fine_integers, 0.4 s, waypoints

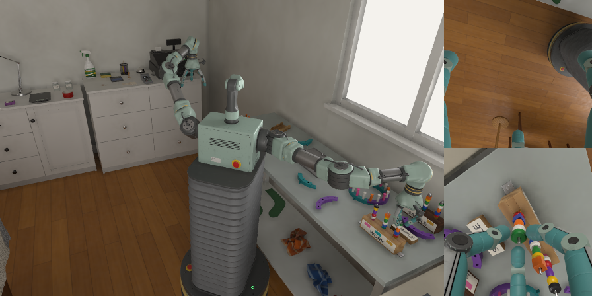R -117 -787 149, -1 0 -100, 26 97 -1, 23, tips 0 -19 146, 17 10 146, -17 10 146. L 498 414 399, 0 0 -100, 0 -100 0, 142, tips 0 82 147, 71 -41 147, -71 -41 147. Base. Camera -1323 -427 1044, 82 29 -49, 34 -94 2
-11694,-78740,14942,-4115,-31092,79,2297,0,-1925,14619,1719,960,14633,-1683,990,14635,49764,41359,39860,-31414,1,29,14210,0,8197,14659,7108,-4104,14653,-7109,-4104,14653,0,0,0

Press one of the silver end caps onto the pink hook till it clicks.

-6071,-77488,18577,-3578,-31140,87,2377,0,-1939,14618,1737,957,14629,-1693,1048,14633,49762,41396,39846,-31417,1,30,14210,0,8201,14657,7109,-4105,14653,-7109,-4104,14653,-14,-3,1
